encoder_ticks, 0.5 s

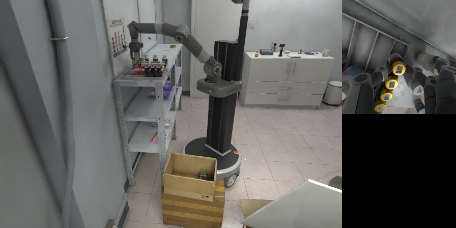R joints 11 41 -60 66 -6 99 20, 495 -479 1176, -8 -21 -97, -37 -90 22, 31, tips 0 -29 176, 30 95 177, 0 25 178, -30 94 176. Torso joints 743. Base. Camera 1325 1140 1577, -53 -72 -46, -80 60 -3
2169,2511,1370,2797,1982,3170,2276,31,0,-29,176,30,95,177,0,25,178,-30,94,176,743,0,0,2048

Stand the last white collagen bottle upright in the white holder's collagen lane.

2170,2511,1370,2794,1979,3174,2275,38,0,-32,176,30,95,177,0,29,178,-30,95,176,743,0,0,2048
